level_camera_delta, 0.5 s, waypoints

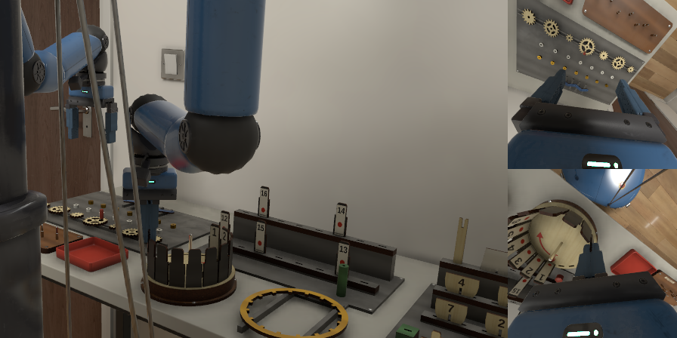R -176 351 961, 0 100 0, -98 0 -21, 3. L -379 231 1298, 0 100 0, -95 0 31, 94. Base. Camera 455, 1 22 98, 100 -6 0

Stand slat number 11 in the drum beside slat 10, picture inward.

R500515500500500500497 L500500500 B500500500
